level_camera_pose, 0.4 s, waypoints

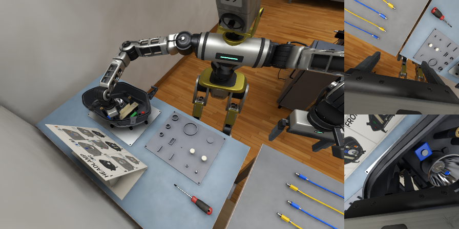R -363 746 503, 0 100 1, -47 0 88, 13. L 340 470 206, 0 100 0, -95 0 32, 110. Base. Camera 836, -5 82 57, 100 7 0
R409686376500600501453500588013 L585618301500600500405500532110 B500500500

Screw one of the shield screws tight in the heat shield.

R410687375500600501401500512013
